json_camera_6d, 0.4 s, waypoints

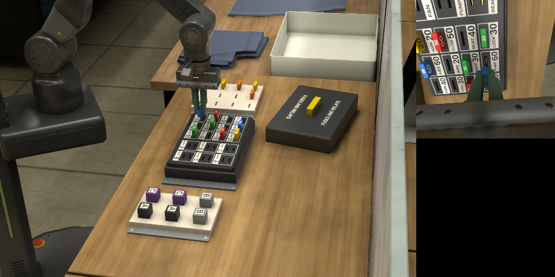R -22 -79 1878, 4 86 50, -97 -8 21, 8. Base. Camera 963, -4 -87 -50
{"arm": {"position": [-0.022, -0.079, 1.878], "rotation": [-0.221, 0.496, -0.840, -0.975, -0.077, 0.211], "gripper": 0.008}, "base": [0.000, 0.000, 0.000]}

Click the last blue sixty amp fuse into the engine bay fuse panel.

{"arm": {"position": [-0.025, -0.061, 1.876], "rotation": [-0.220, 0.491, -0.843, -0.975, -0.077, 0.210], "gripper": 0.000}, "base": [0.000, 0.000, 0.000]}
